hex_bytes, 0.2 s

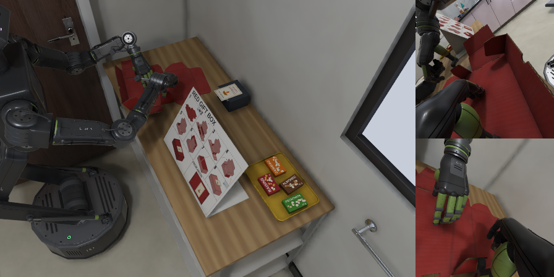R -166 1122 1160, 4 99 16, 19 -16 97, 25, tips 17 20 106, 16 76 108, 6 44 74, -10 40 66, -21 39 60. L -306 1172 1259, 2 100 -1, -54 2 84, 91, tips 16 5 124, 21 -102 125, 4 -99 126, -13 -103 122, -28 -101 104. Base. Camera 1188, 2 79 61, 100 -3 0

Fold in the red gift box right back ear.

87B8CD8BD800800800B7C8008008008008008008008008008008008008008008008008058018008008000D58008008008008008008017E97FD800800800800800800800800800
